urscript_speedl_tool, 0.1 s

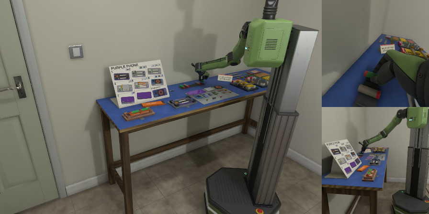R 371 679 1972, -13 89 44, 86 -13 50, 3, tips 15 33 124, 16 59 126, 7 44 64, -10 42 56. Base. Camera 722, 0 44 90, 100 -1 0

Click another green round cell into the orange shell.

speedl(in_tool([0.007, 0.065, -0.105, -0.13, 0.20, -0.29]), a=5)
rq_move(255)
set_thumb([0.000, 0.000, 0.000])
set_index([0.000, 0.000, 0.000])
set_middle([0.001, 0.011, -0.002])
set_ring([0.000, 0.000, 0.000])
set_base([0.000, 0.000, 0.00])
